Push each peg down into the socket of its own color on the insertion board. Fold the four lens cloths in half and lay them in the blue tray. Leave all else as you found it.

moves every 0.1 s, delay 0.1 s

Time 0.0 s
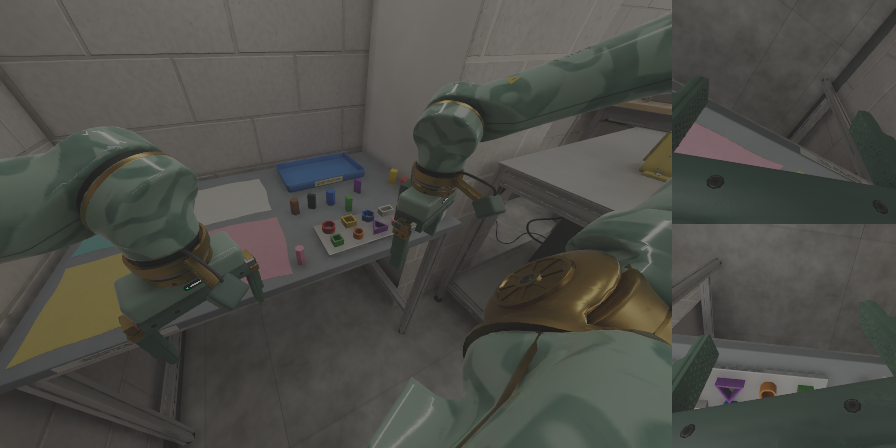C539 R534573325500600501428500430110e596492299 L456575289500600501429500430110e406514238

hold
B501500499
B503498497
R500500500 L500500500 B506496494
B509495491
B511494488
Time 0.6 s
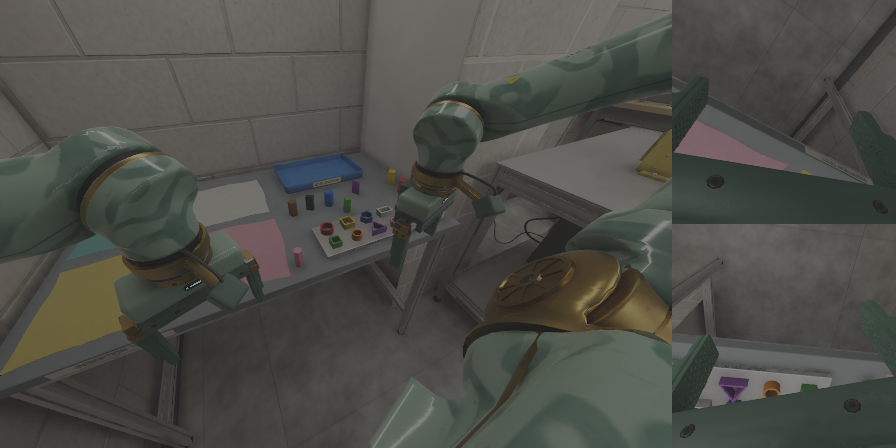C539 R534573325500600501428500430110e596492299 L456575289500600501429500430110e405515238

B514492486
B517490483
B519489480
B521488478
B523486477
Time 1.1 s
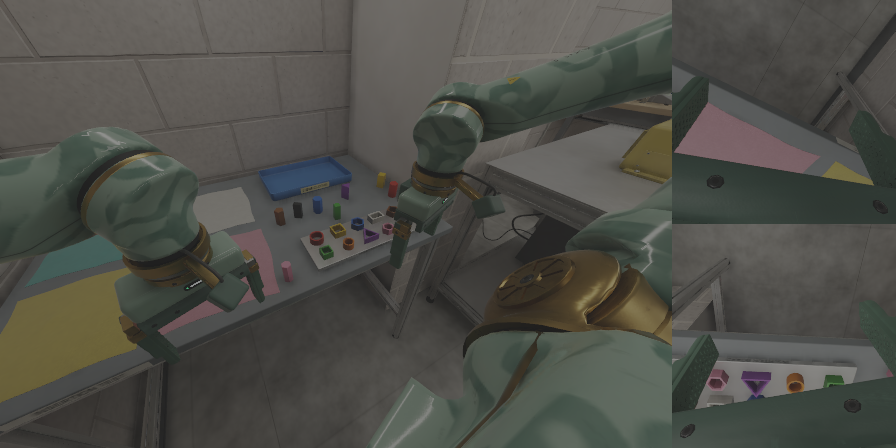C539 R534573325500600501428500430110e596492299 L456575289500600501429500430110e406515238

B525485475
B526484473
B527484472
B528484471
B528483471
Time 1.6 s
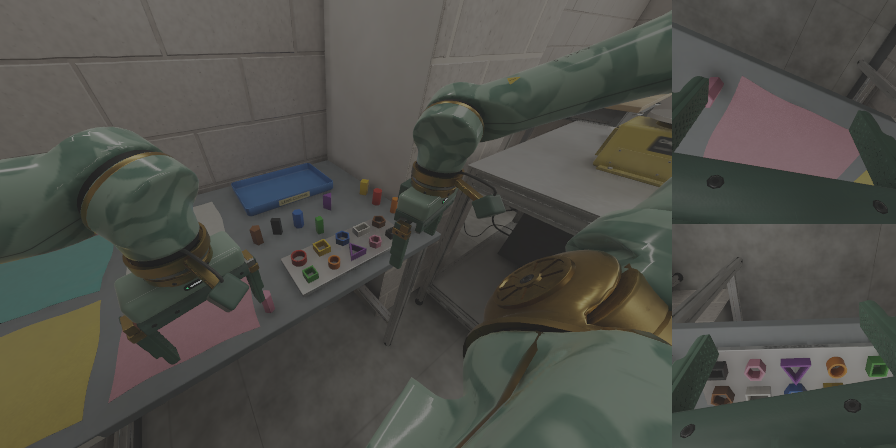C539 R534573325500600501428500430110e596492300 L456575289500600501429500430110e406515238

B529483471
B529483471
B528483471
B527484472
B526484473
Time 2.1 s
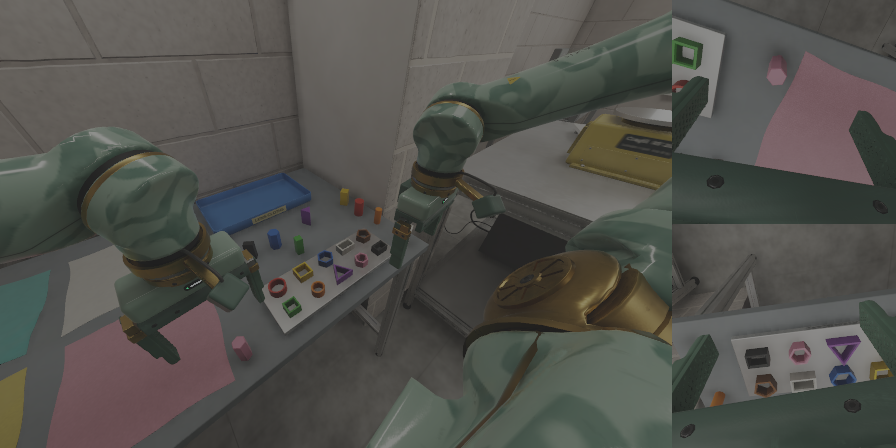C539 R534573325500600501428500430110e596492299 L456575289500600501429500430110e406515235

R500499499 B525485474
B523486476
B521488478
B519489480
B517490483
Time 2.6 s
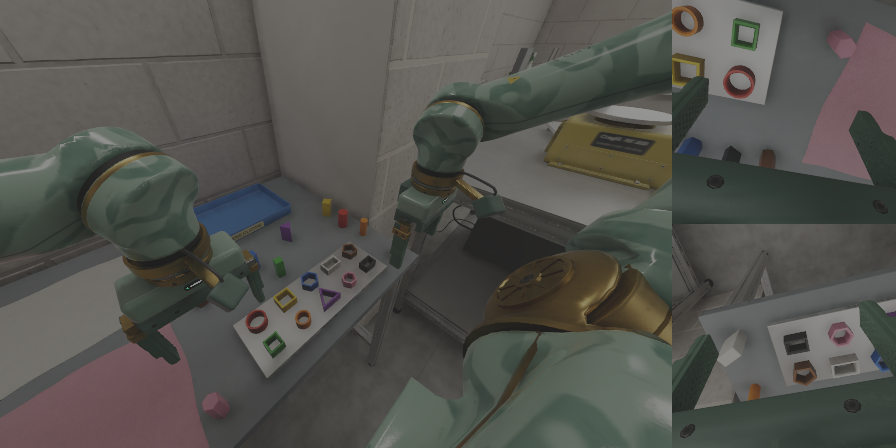C539 R534573325500600501428500430110e596492299 L456575289500600501429500430110e406514236

B515491485
B512493488
B509495491
B506497494
B503498497
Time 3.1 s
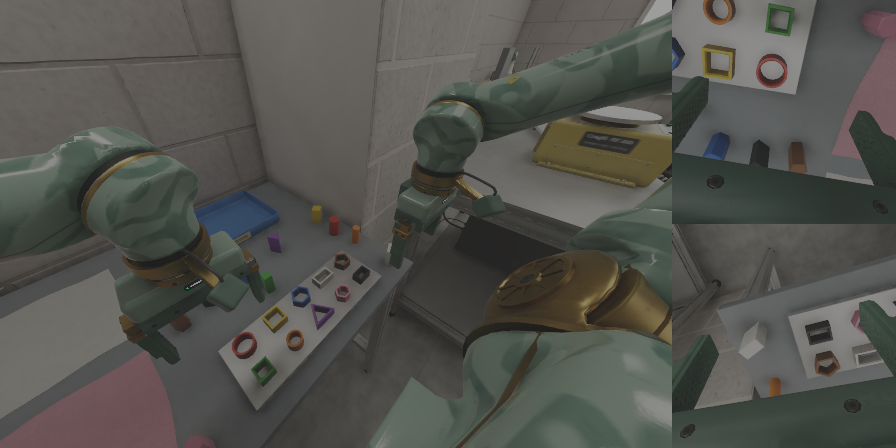C539 R534573325500600501428500430110e596492299 L456575289500600501429500430110e406514237

hold
hold
hold
hold
hold
L494499495500496500500
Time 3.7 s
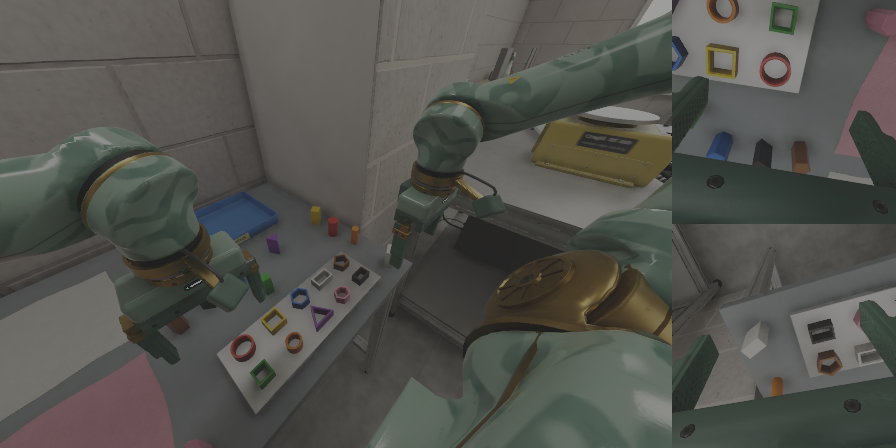C539 R534573325500600501428500430110e596492299 L456575289500600501429500430110e406515238

L488498490500493500500
L481498485500489500500
L477498482500486500500
L474498479500484500500
L473497478499484500500
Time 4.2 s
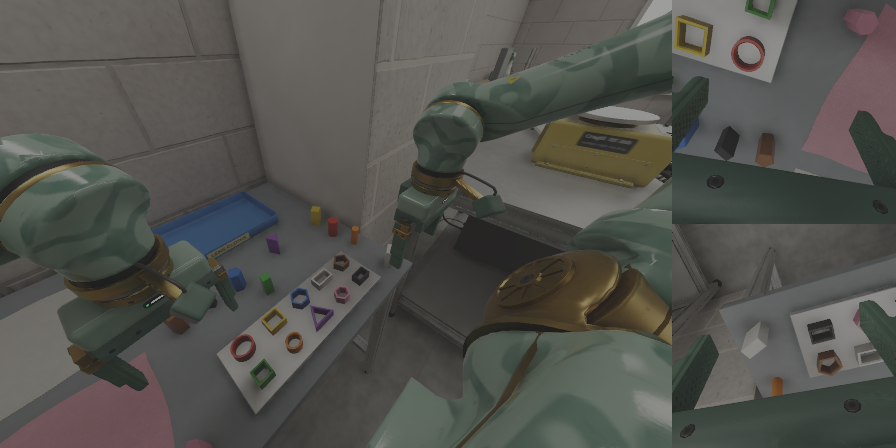C539 R534573325500600501428500430110e596492299 L447574282500600501443501418110e399514231

L472497477499483500500
L471497478499483500500
L471498478500483501500
L472498477500483501500
L472497477499483500500
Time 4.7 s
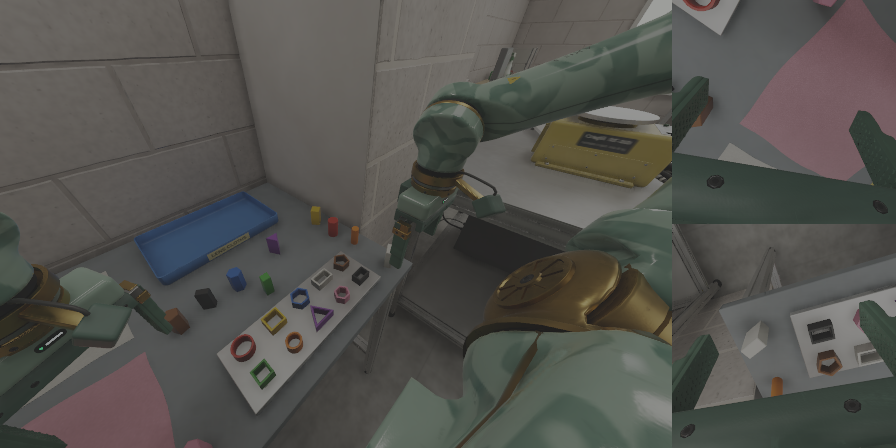C539 R534573325500600501428500430110e597492299 L432573271500600501471501404110e389515215

L472497478499483500500
L471497478500483500500
L471497477500483500500
L472497477499482501500
L472498478499483501500
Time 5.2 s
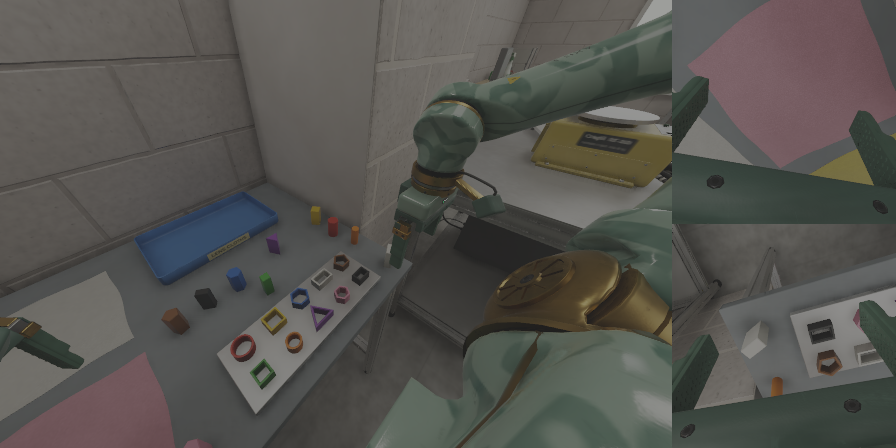C539 R534573325500600501428500430110e597492299 L415572258500600501506501400110e382516194

L472497478499483500500
L471497477499483500500
L471497478500483501500
L472497478500483501500
L472498478499483500500
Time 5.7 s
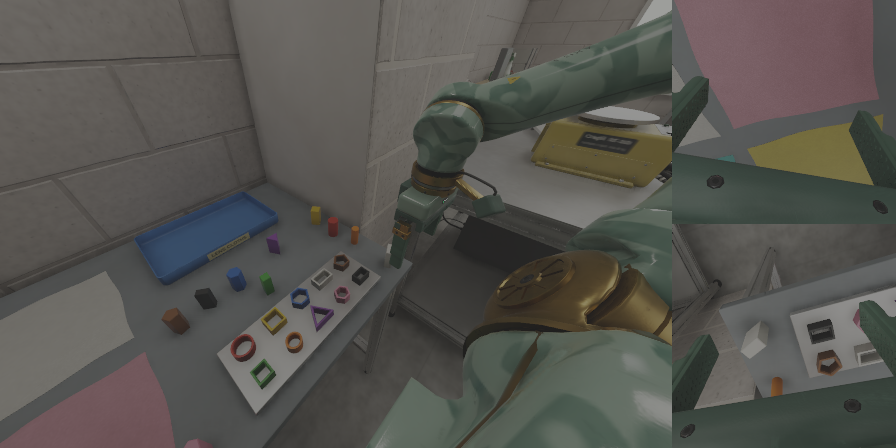C539 R534573325500600501428500430110e597492299 L401571247500600501533501406110e381518180

L472498478499483500500
L475497480500485501500
L479498483500487501500
L484498488499490501500
L489498492499493500500
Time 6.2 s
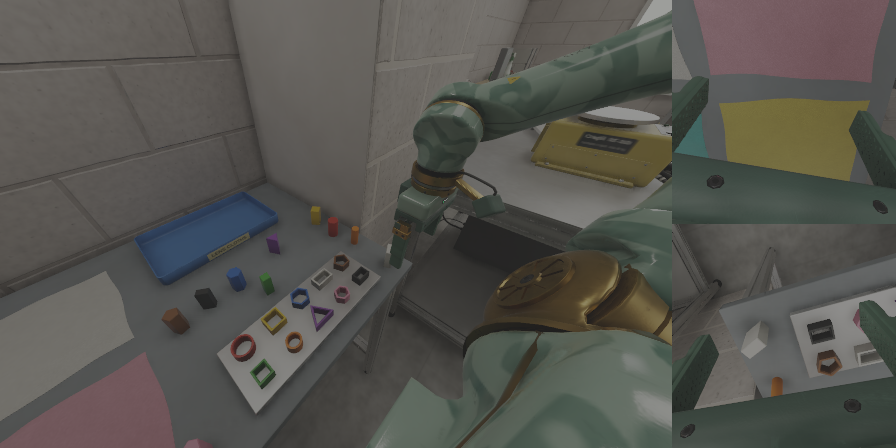C539 R534573325500600501428500430110e597492300 L388570237500600500559500419110e382521165

L495499495
hold
hold
hold
hold
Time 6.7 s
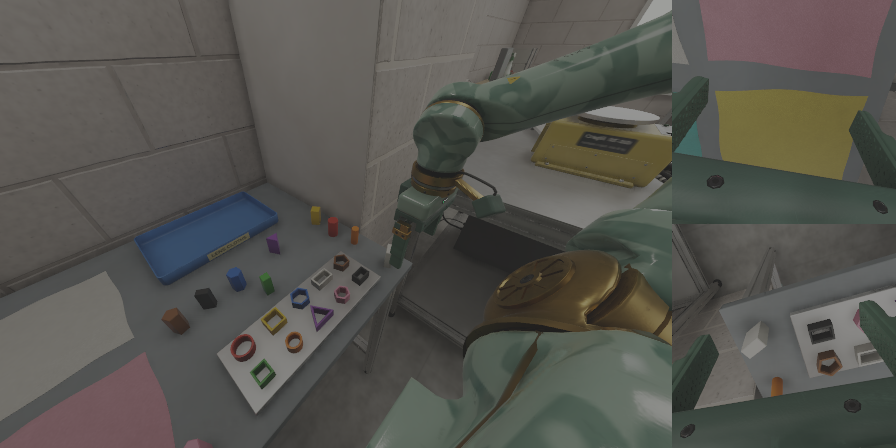C539 R534573325500600501428500430110e596492299 L386570235500600500561500421110e382521164

hold
R500500500500501501500
R498501501499504502500e504506502
R496502502498508504500e508513505
R494503504496512507500e512521507
R490504505495516509500e515528510 L500499500
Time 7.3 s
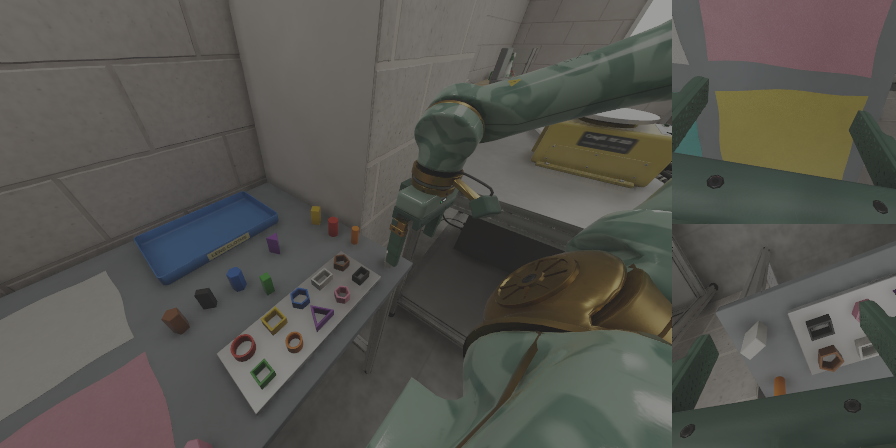C539 R532574326494600498421494438110e600497301 L386570235500600500561500421110e383521164

R487506505493519510500e514535514
R482507506490522511500e512541518
R477509505488523511500e508546522
R472509503486523510500e501550526
R466509502483522508500e492551531
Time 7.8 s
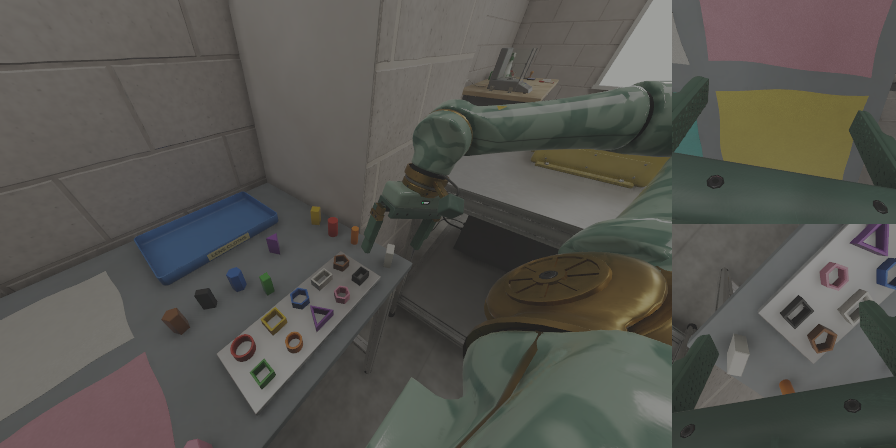C539 R521578328471595486408469477110e605519311 L386570235500600500561500421110e382521164

R459509500481520505500e484548535
R454507496481518502500e472545538 Le499500500
R450505492482517499500e464540538
R448502489484515495500e455529538
R447499486486513491500e445517537
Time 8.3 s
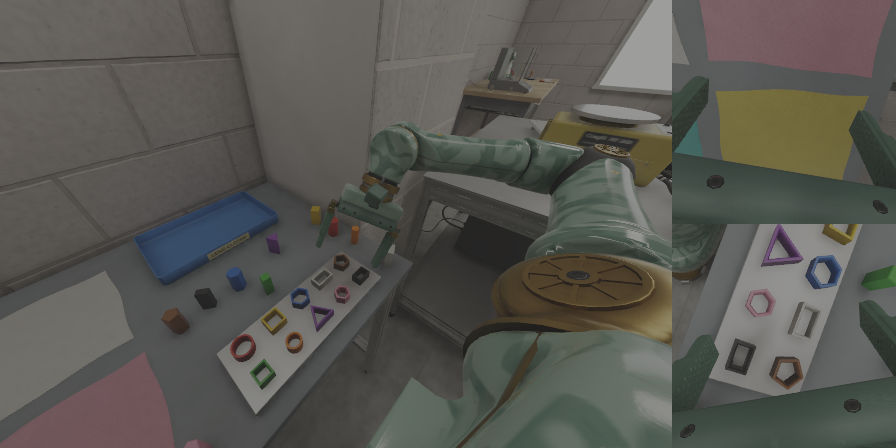C539 R500581327462586468408465517110e594539327 L386569235500600500561500421110e383521164

R448496484490512488500e440504533
R452496483494511485500e438494527
R457495483499511484500e437484521
R462494486504512483500e440476515
R468493489508513483500e445470508
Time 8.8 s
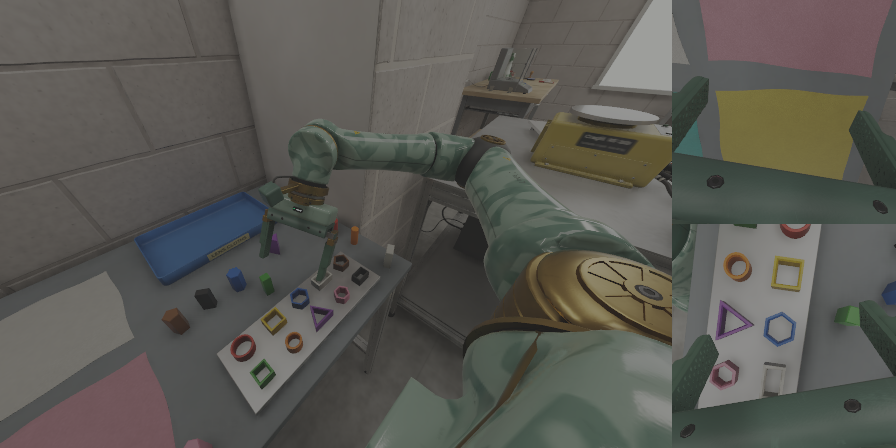C539 R472579318479591465409495542110e555537345 L386570235500600500561500421110e383521164

R473492492511514485500e450467501
R478492495512514487500e455464495
R482492499513513489500e462466492
R486492502513512492500e469470490
R489493503512511494500e477474490
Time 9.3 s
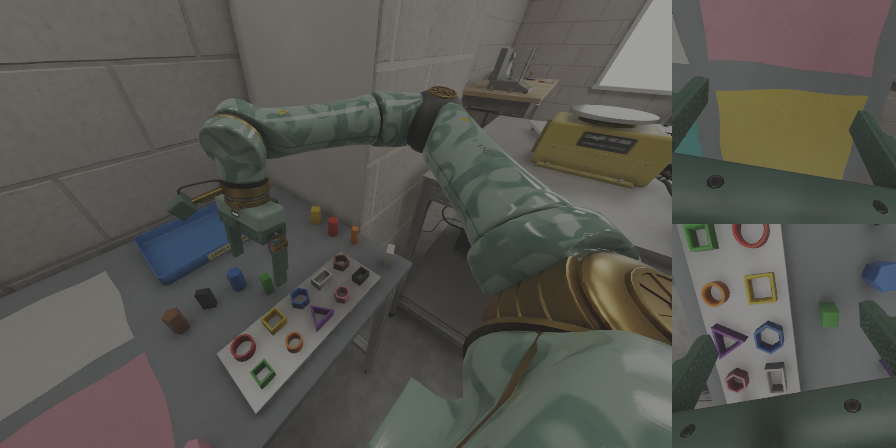C539 R461576316496599488423504563110e532519343 L386570235500600500561499421110e383521164

R492493502510509496500e483479491
R495495502507506497500e487487493
R498497501504503499500e492492495
R500499501502501500500
R501499500
